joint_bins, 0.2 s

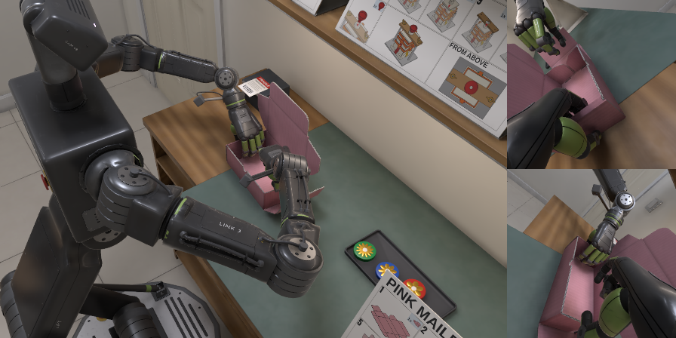R joints 67 48 -86 108 86 -34 -28, 444 -60 892, 15 18 -97, 20 96 21, 31, tips 15 16 108, 16 79 109, 7 44 72, -10 40 63, -20 38 64. L joints 58 41 -76 85 102 -56 -62, 465 121 821, 1 -4 -100, 1 100 -4, 8, tips 16 -37 122, 22 -59 123, 5 -59 123, -13 -60 120, -28 -59 109. Torso joints 441. Base. Camera -70 -857 1893, 35 60 -72, 86 -51 -1

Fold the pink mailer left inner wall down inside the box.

123 125 130 147 61 124 213 84 128 128 128 128 128 128 128 128 128 128 128 128 128 127 127 128 128 128 128 128 128 128 1 128 128 128 128 128 128 128 128 128 128 128 128 128 128 128 128 128 128 128
